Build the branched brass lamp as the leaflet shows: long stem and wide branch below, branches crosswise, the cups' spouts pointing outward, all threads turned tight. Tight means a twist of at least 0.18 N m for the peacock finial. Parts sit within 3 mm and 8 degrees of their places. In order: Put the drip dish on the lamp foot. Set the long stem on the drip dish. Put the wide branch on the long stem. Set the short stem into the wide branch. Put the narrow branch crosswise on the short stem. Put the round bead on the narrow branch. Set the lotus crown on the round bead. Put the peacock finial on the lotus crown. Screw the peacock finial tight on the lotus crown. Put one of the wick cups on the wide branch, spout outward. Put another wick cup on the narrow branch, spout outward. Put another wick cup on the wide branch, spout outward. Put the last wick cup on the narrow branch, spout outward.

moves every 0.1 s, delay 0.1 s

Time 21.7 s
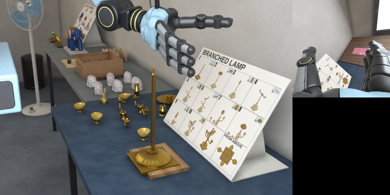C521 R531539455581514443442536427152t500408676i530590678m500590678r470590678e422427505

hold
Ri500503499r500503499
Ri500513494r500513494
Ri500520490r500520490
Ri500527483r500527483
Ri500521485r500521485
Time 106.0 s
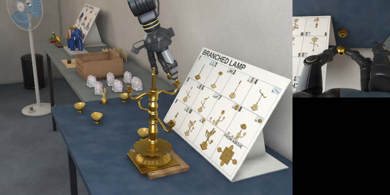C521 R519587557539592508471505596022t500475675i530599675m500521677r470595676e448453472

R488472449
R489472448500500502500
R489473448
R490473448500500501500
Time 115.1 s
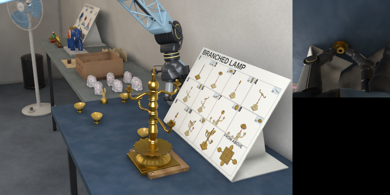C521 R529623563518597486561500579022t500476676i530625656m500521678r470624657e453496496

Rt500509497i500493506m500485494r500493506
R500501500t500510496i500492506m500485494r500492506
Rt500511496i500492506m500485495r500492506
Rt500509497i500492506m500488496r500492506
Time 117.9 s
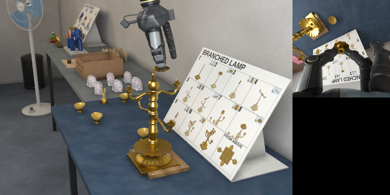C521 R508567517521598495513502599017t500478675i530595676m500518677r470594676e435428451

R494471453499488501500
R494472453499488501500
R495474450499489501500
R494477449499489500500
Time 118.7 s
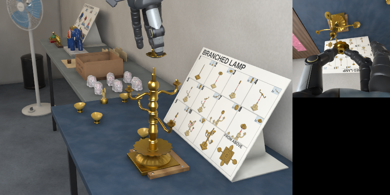C521 R503547478521598501480503598017t500478675i530595676m500518677r470594676e415410421

R497510485500497500500
R499508494
hold
hold
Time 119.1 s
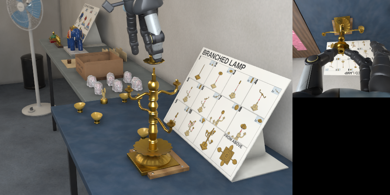C521 R501550470521598502475503597017t500478675i530595676m500518677r470594676e414409417

hold
hold
hold
hold
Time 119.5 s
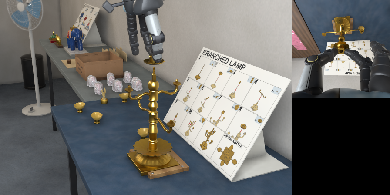C521 R501550470521598502475503597017t500478675i530595676m500518677r470594676e414409417

R500504499499500501500
R500508498
R500510499499500501500
R500510500
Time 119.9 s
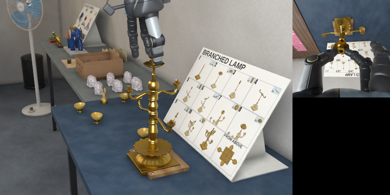C521 R502552470520598501475504597017t500478675i530595676m500518677r470594676e415409417

R500510500
R500510500
R500510500
R499511500
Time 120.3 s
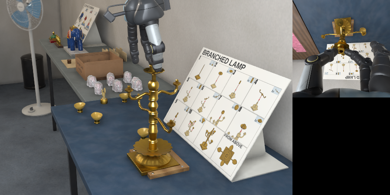C521 R502556470520598501475504597017t500478675i530595676m500518677r470594676e418411418

R500512499
R500511500
R499507500
hold
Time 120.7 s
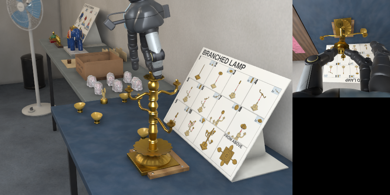C521 R502561470520598501475504597017t500478675i530595676m500518677r470594676e421412419

hold
hold
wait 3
R500501500t500506498m500491497
Rt500499500m500499500
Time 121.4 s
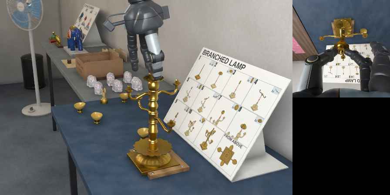C521 R501561470520598501475504597017t500478675i530595676m500518677r470594676e421413419

Rm500501500
Rt500499500
Rt500499500m500501500
R500499500t500499500
R500492500t500495500i500502499m500505500r500502499
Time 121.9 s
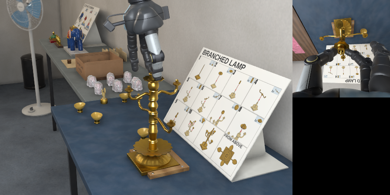C521 R501561470520598501475504597021t500477675i530595676m500521678r470594676e422413419

R499484503500499500500t500489501i500516492m500511500r500515492
R496476510499496500500t500487500i500520488m500513500r500520489
R492474519498493501500t500487500i500520487m500512500r500520488
R487478532498489502500t500488500i500515489m500511500r500515489
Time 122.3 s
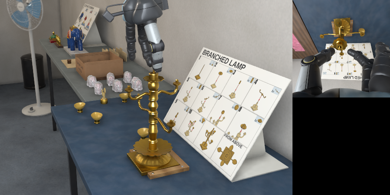C521 R500554473520598501472505596042t500466675i530611668m500532678r470610668e418411419

R484487542497486502500t500492500i500510492r500510492
R481497548496484502500r500507494
R480505551497483502500i500504497
R479512551497483503500
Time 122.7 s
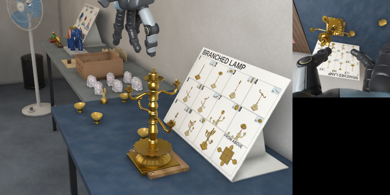C521 R493550490517598500453508588060t500457675i530622660m500540678r470623658e417411423

R480515549497483503500
R481518549498484502500
R481519548499484502500e524519522
R480520548499484502500
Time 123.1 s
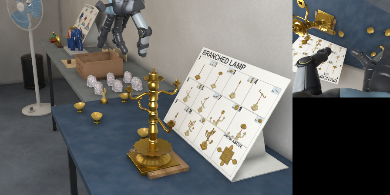C521 R485556510514599500433510574061t500457675i530624657m500541678r470624657e425416432

R481521547499484502500
R480522548498484502500
R480521548499484503500
R481522547499484503500
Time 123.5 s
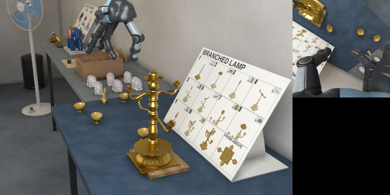C521 R477565530510599499418509556061t500457675i530625657m500541678r470624657e434425443

R481522546499484502500
R481523547499484502500
R481524547500484502500
R481525546500484502500
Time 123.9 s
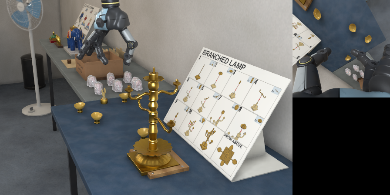C521 R469575550506600499407506536061t500457675i530625657m500541678r470624657e442436457

R481525545500484502500
R481525545500485502500e511536533
R482527545500485502500
R482528544501485502500
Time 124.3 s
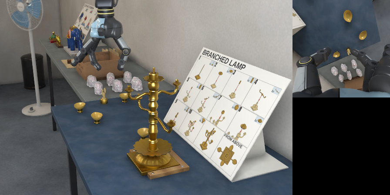C521 R461585568503600499401503514061t500457675i530625657m500541678r470624657e447451471

R482529543501485502500
R485531537501487501500
R489532530501490501500
R493528518501494500500
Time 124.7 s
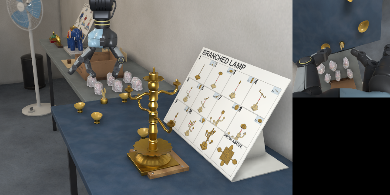C521 R455598585500600499400500494061t500457675i530625657m500541678r470624657e448467485

R496522509501497500500
R499511502
R500504500
hold
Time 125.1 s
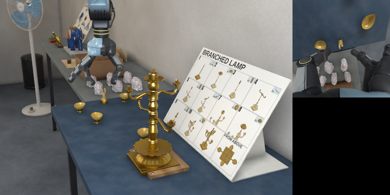C521 R453605589500600500401500490061t500457675i530625657m500541678r470624657e448475491

hold
R500499500
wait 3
R500507500t500501500m500499500
R501515499t500505500m500495500
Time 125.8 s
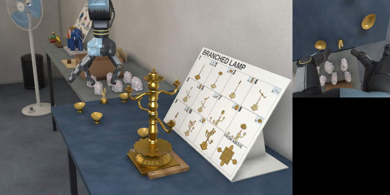C521 R453605589500600500401500490061t500457675i530625657m500541678r470624657e448475491

R501525499t500508500m500492500
R501530499t500511500m500489500
R500532500t500511500m500489500
R500530500t500511500m500489500e504521506
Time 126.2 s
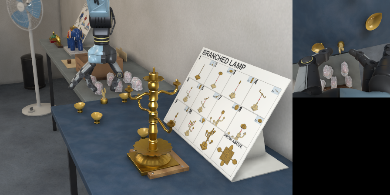C521 R453614589500600500401500490047t500463675i530625657m500533678r470624657e449480493

R499523500t500511500m500490500
R500516499t500502500i500499501m500497499
R499507500t500506498i500495504m500491497r500496504
R500503500t500509497i500493506m500485495r500493506
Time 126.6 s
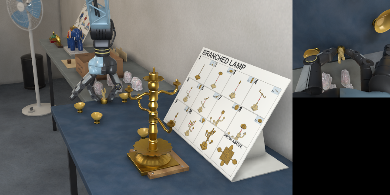C521 R453624589500600500401500490025t500474676i530624657m500522678r470624657e450487495

R500501500t500512496i500492506m500483494r500493506
Ri500492506r500492506
Ri500492506r500492506
Ri500492505r500492506
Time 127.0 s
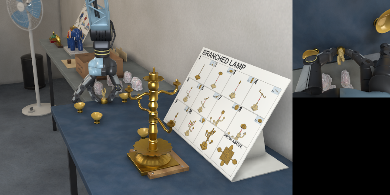C521 R453625589500600500401500490022t500475675i530616664m500520677r470616664e450487495

Ri500492505r500492505
Ri500492505r500493504
Ri500492505
Ri500492505r500494503
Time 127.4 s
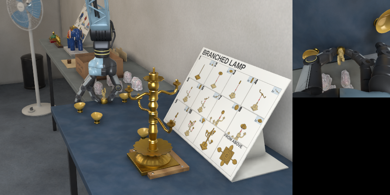C521 R453625589500600500401500490022t500475675i530606670m500520677r470606671e450487495

R500499499i500493504r500494503
R500492499r500494503
R501483497r500495502
R504472490r500496502
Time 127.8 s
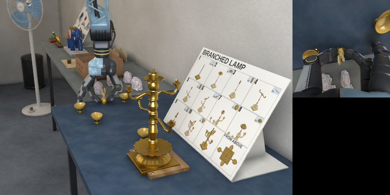C521 R453624589500600500401500490022t500475675i530597676m500520677r470599674e450486495

R508465481500501500500
R512461472500503500500
R515461464500504500500
R517464458499504501500
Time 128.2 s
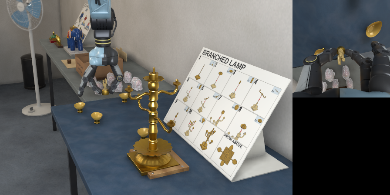C521 R456611582501600501400501491022t500475675i530597676m500520677r470596676e451475487

R518467455499504501500
R519470455499504501500e508470458
R519470455499504500500
R519470454499504501500
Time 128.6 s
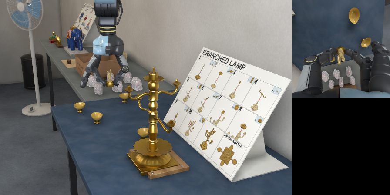C521 R463598564501600500400501497022t500475675i530597676m500520677r470596676e453459471

R519470454500504501500
R519472454500504501500
R520472454499504500500
R519472454499504500500
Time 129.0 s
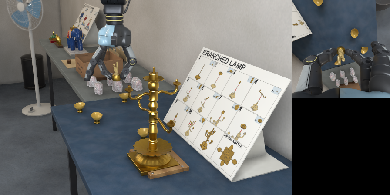C521 R471586545500600501400500503022t500475675i530597676m500520677r470596676e453447454

R519473453499504500500
R519474452499505501500e493480459
R520474453499505501500
R520474453500504501500
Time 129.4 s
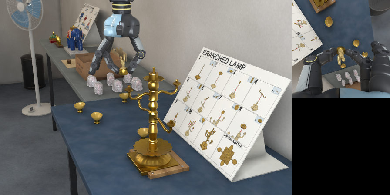C521 R478575526501600500400501509022t500475675i530597676m500520677r470596676e450437437

R520474453500504500500
R520474453499504500500
R519475453499504500500
R519476453499504501500
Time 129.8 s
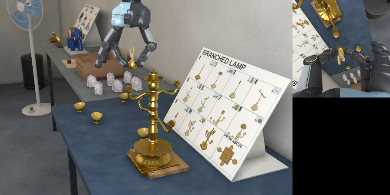C521 R487564507501600500401501515022t500475675i530597676m500520677r470596676e444428421

R520476452500505500500
R521477452500505500500
R519478453499504500500
R517483457499504501500e489494475
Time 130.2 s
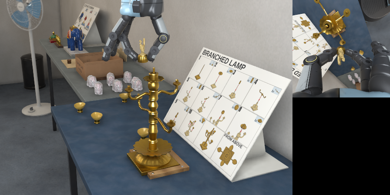C521 R495554487501600501402500521022t500475675i530597676m500520677r470596676e436422408

R515491464
R511500475499502500500
R506506486
R502506495500501500500
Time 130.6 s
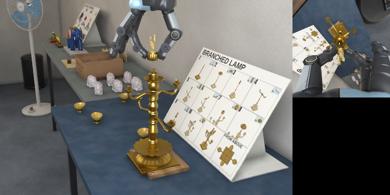C521 R501550472500600500403500525022t500475675i530597676m500520677r470596676e433421400

R501503498500501500500
hold
hold
hold
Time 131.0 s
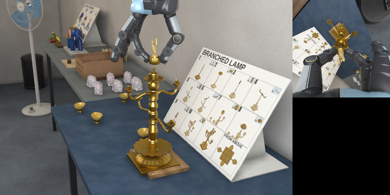C521 R502552470500600500403500526022t500475675i530597676m500520677r470596676e433421400

hold
hold
hold
R499500499499500500500
R499501499498500499500
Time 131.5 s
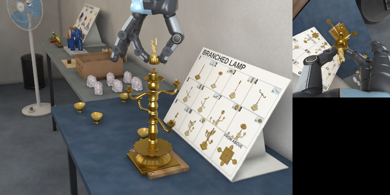C521 R501552470500600500403500526022t500475675i530597676m500520677r470596676e433421400

R499503500497500499500
R499504500497500499500
R499505500497500499500
R499505500498500499500
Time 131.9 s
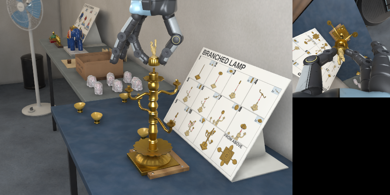C521 R501553470501600496403502526022t500475675i530597676m500520677r470596676e433421402

R499506500
R500506500
R500506500
R500505500
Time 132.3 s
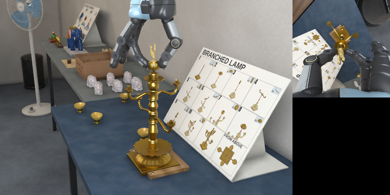C521 R501555470502600495403503526022t500475675i530597676m500520677r470596676e434421403

R500505500
hold
R500499500
Rt500512496i500499500m500486496r500499500
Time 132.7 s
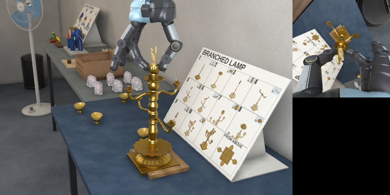C521 R501557470502600495403503526022t500475675i530597676m500520677r470596676e435422403

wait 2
Ri500499500m500485495
hold
R499500500t500511497m500487496
Rt500505498m500494498
Rt500500499i500501500m500500501
Rt500499500m500501500
Rm500501500
Rt500499500m500501500
Rt500499500m500502500
Rt500495500i500505497m500507500r500505497
Rt500493500i500516491m500507500r500516491
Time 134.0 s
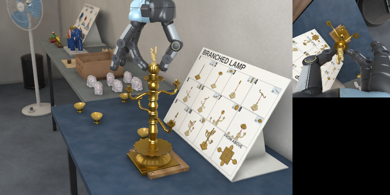C521 R501557470502600495403503526028t500472675i530596676m500523677r470595676e435422403

Rt500495500i500519489m500506500r500517491
Rt500498500i500519488r500521487
Ri500514490r500515489
Rt500501500i500509493r500510492
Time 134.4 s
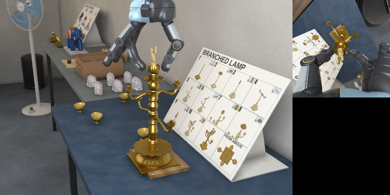C521 R501557470502600495403503526040t500467675i530618663m500529677r470617664e435422403

R500501499501500500500r500505495
R500501499502500501500i500503497r500503497
R500501499503500501500
R501501500504500501500m500501501
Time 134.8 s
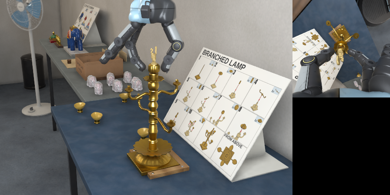C521 R501557470501600496403502526039t500467675i530624658m500530677r470624657e435422403

R500501500503500501500
hold
R500500500
hold
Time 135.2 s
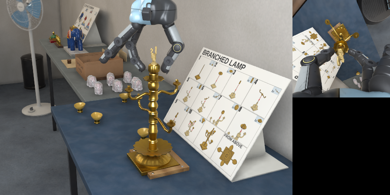C521 R501558470500600500403500526040t500467675i530625657m500531678r470624657e436423400

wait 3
R500500500500501500500t500502501m500497500
R500500500500504500500t500505501m500493500
R500500500500513500500t500508500m500494500
R500500500500523500500t500506500m500494500
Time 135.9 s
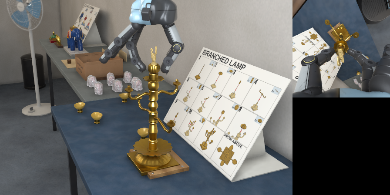C521 R501558470500600500404500528036t500469676i530625657m500528678r470624657e436423400

R500500501500535500500t500506500m500494500
R500500500500544500500t500502499i500499501m500497499r500500501
R500500500500549500500t500505498i500496504m500493497r500497503
R499500500500551500500t500509497i500493506m500488495r500493506
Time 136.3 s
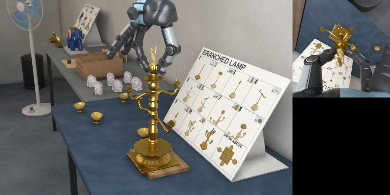C521 R501558470500600500427500568025t500474676i530625657m500522678r470625657e433420406

R500500500500551500500t500510496i500493506m500486494r500493506
R500500500500551500500t500511497i500492506m500485495r500492506
R500499500500550500500i500492506r500492506
R500499500500549500500i500492506r500492506
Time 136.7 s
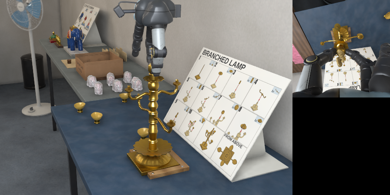C521 R501558470500600500491500600022t500475675i530617664m500521677r470617663e429417415

R500500501500548500500i500492505r500492505
R500500500500548500500i500492505r500492505e494497514
R500500500500548500500r500492505
R500500500500548500500i500494503r500492505
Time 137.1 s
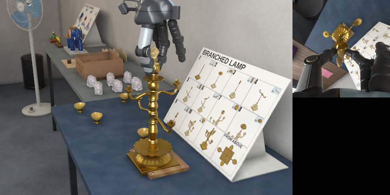C521 R502558470500600500557500582022t500475676i530606671m500521677r470607670e426416422

R500500500500548499500
R500500500500548499500i500495502
R500500500500548500500i500495502r500499500
R500501500500548500500i500495502
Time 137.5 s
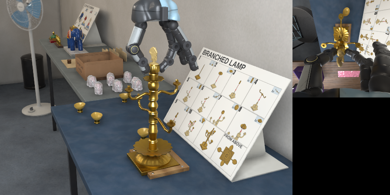C521 R502558470501600500597499526022t500475676i530600674m500521678r470599675e423414428

R500500500500549500500
R500500500500549500500t500510496r500497501
R500501500500548500500e496500512
R500500499500548500500
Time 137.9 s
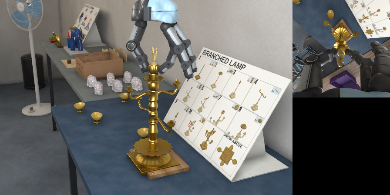C521 R502558470500600500591500458022t500476676i530596676m500521678r470598675e421414434

R500500499500548500500
R500500499500548500500
R499500500500548500500
R499500500500548500500
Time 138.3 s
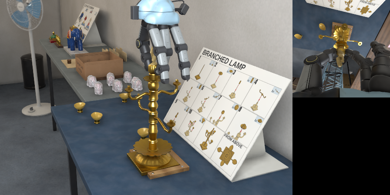C521 R501558470500600500543500410022t500475675i530595676m500521678r470596676e418414440

R499500500499548500500
R499500500499549500500
R499500500500549500500
R499500500500548500500
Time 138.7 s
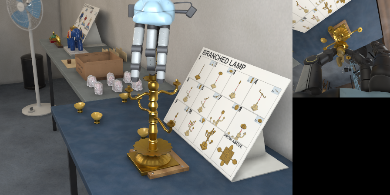C521 R501558470500600500475500403022t500475675i530595676m500521678r470596676e416414446

R499500500500548500500e495502512
R500500500500543500500
R500500500500535500500
R500500500500522500500
